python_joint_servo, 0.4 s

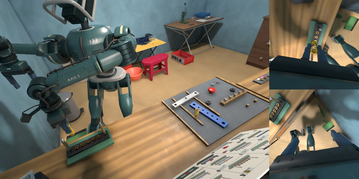R joints 128 65 -103 126 -65 98 -119, 329 -255 310, 0 0 -100, 0 -100 0, 110. L joints 101 9 -102 74 104 -83 4, 506 0 198, 0 0 -100, -86 -51 0, 22. Torso joints 324. Base. Camera 826 359 623, -79 -13 -60, -7 99 -13
right.servo_j([2.231, 1.143, -1.798, 2.199, -1.133, 1.718, -2.085])
right.gripper.move(0.110)
left.servo_j([1.771, 0.158, -1.786, 1.297, 1.811, -1.448, 0.070])
left.gripper.move(0.022)
torso.move(0.324)
base.move(0.000, 0.000, 0.000)

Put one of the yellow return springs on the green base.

right.servo_j([2.231, 1.143, -1.798, 2.198, -1.131, 1.719, -2.085])
left.servo_j([1.730, -0.068, -1.752, 0.991, 1.805, -1.489, 0.001])
left.gripper.move(0.012)
